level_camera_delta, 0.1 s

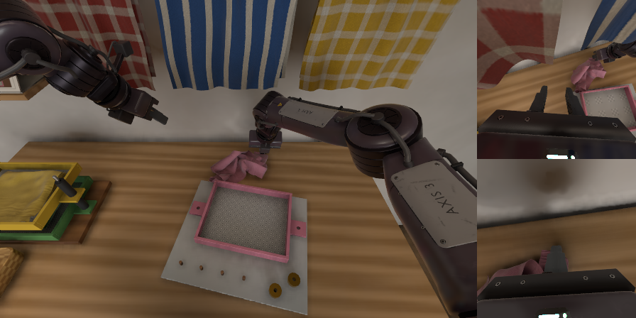R 94 577 578, 1 93 36, 100 1 -5, 0. L -210 318 438, 24 82 52, 91 0 -42, 35. Base. Head 0 47. Camera 593, 0 73 68, 100 0 0

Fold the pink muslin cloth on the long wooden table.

R514502496500500500500 L500500500500500500500 B500500500
